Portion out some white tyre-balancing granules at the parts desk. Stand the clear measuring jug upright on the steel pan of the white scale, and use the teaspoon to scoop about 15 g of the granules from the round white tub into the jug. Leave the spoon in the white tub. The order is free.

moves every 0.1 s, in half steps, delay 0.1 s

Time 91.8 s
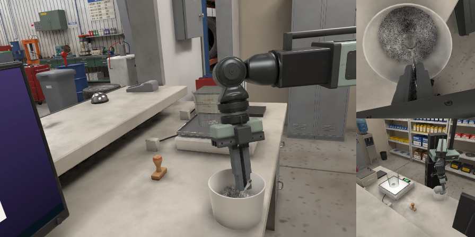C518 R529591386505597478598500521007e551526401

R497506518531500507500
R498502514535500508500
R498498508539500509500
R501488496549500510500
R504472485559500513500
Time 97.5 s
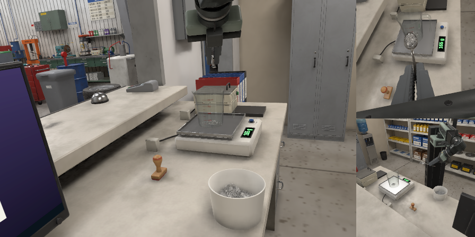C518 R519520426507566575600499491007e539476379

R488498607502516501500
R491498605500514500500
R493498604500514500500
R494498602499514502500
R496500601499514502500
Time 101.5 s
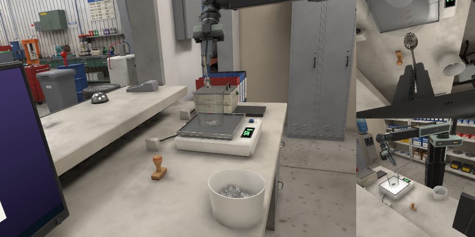C518 R523533499481585450593500464007e554476515

R490498389500484500500
R494498390500484500500
R496498391500484500500
R496500391500484500500
R497502389502484501500
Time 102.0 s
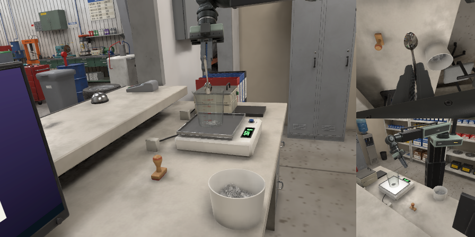C518 R521533468489585448598500479007e548476485

R496502391502484499500
R498504391502484499500
R498504391504484499500
R500504392504484499500
R502506390506484500500
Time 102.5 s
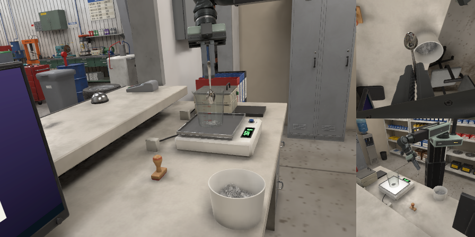C518 R520535439497587450600500494007e544476459

R504506393506484500500
R506506391508484500500
R506508393508486502500
R508508392508484502500
R509508395508484500500
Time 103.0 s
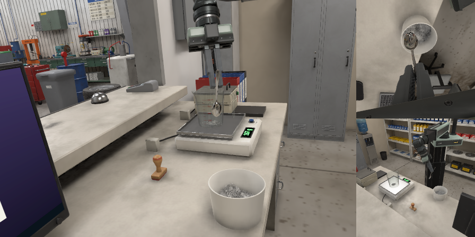C518 R521537413503590456600500507007e543476436

R510508399508486500500
R511506410508488502500
R511506426508490502500
R508504444506492502500
R505502468
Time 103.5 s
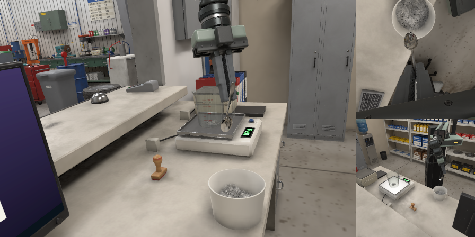C518 R523539388507593464598500519007e543477410

R501500488500498500500
hold
hold
hold
R502504501
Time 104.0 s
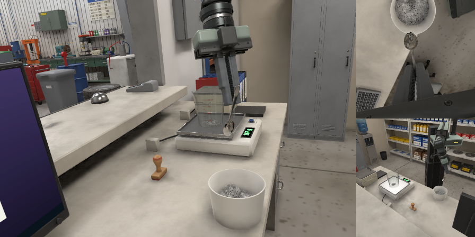C518 R524539384508594466598500521007e544477406

R502514501e500516500
R500528500e500528500
R500540500e498538499
R500550500e501544498
R500556500e502546494
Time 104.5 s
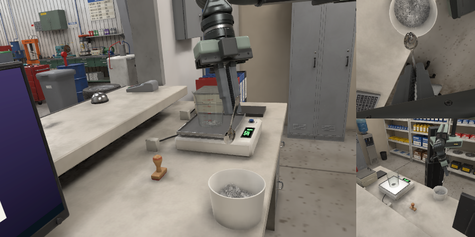C518 R524546384508594466598500521007e544482406

R500560500e502546492
R500558500e502546494
R499556502e501546498
R499554502e500546500
R500556500e501546498
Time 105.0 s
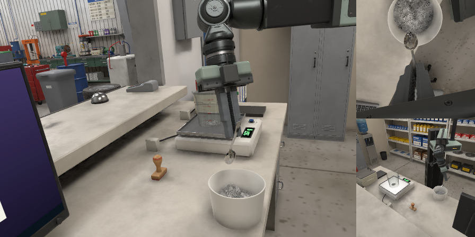C518 R524559384507594467598500521007e544494405

R500556500e501546496
R500554500e501546498
R500558500e501546498
R500556500e501546498
R500554500e501546498
